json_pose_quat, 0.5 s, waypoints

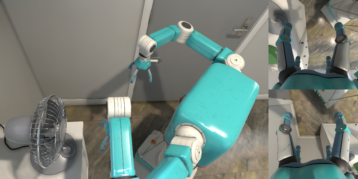R 418 7 166, 0 0 -100, 0 100 0, 126, tips 0 -73 123, 72 0 123, 0 72 123, -72 0 123. L 263 397 251, 0 0 -100, 0 -100 0, 126, tips 0 73 123, 73 0 123, 0 -73 123, -73 0 123. Camera 93 647 982, 28 -53 -80, -78 -61 13
{"right": {"position": [0.418, 0.007, 0.166], "rotation": [0.000, 0.000, -1.000, 0.000], "gripper": 0.126, "thumb": [0.000, -0.073, 0.123], "index": [0.072, 0.000, 0.123], "middle": [0.000, 0.072, 0.123], "ring": [-0.072, 0.000, 0.123]}, "left": {"position": [0.263, 0.397, 0.251], "rotation": [0.000, -1.000, 0.000, 0.001], "gripper": 0.126, "thumb": [0.000, 0.073, 0.123], "index": [0.073, 0.000, 0.123], "middle": [0.000, -0.073, 0.123], "ring": [-0.073, 0.000, 0.123]}}

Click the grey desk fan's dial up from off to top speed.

{"right": {"position": [0.420, 0.007, 0.048]}, "left": {"position": [0.265, 0.396, 0.135], "rotation": [0.000, -1.000, 0.000, 0.002]}}
